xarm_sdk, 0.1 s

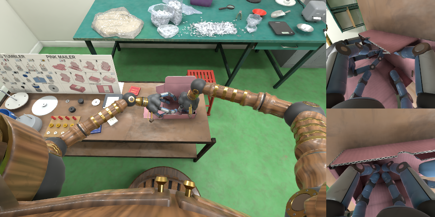R 625 -57 22, 11 16 -98, 65 74 19, 14, tips 0 -16 177, 18 0 179, 0 18 179, -19 1 179. L 604 29 66, 27 -83 -48, -58 26 -77, 89, tips 0 55 179, 53 0 179, 0 -54 179, -53 1 179. Base. Camera 101 11 858, 52 7 -85, 14 -99 0
right.set_servo_cartesian([625.4, -57.0, 22.4, 169.0, -1.4, 138.9])
right.set_gripper_position(60)
right.move_thumb(0.0, -15.5, 177.4)
right.move_index(17.9, 0.1, 178.9)
right.move_middle(0.1, 18.0, 178.8)
right.move_ring(-18.6, 0.6, 179.1)
left.set_servo_cartesian([603.8, 28.5, 65.8, -122.0, -24.2, -147.9])
left.set_gripper_position(386)
left.move_thumb(0.0, 54.7, 178.7)
left.move_index(53.2, 0.0, 178.9)
left.move_middle(-0.3, -53.6, 178.6)
left.move_ring(-53.4, 0.7, 178.8)
base.move(0.0, 0.0, 0.0)

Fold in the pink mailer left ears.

right.set_servo_cartesian([624.7, -58.8, 11.0, 169.0, -1.7, 139.0])
right.set_gripper_position(151)
right.move_thumb(0.0, -36.2, 186.2)
right.move_index(18.0, 0.1, 178.9)
right.move_middle(0.2, 17.9, 178.7)
right.move_ring(-20.5, 2.2, 180.3)
left.set_servo_cartesian([604.2, 28.1, 65.2, -121.9, -24.2, -148.1])
left.move_index(53.4, 0.0, 178.9)
left.move_middle(-0.3, -53.7, 178.5)
left.move_ring(-55.2, -1.3, 178.8)
base.move(0.1, 0.1, 0.0)
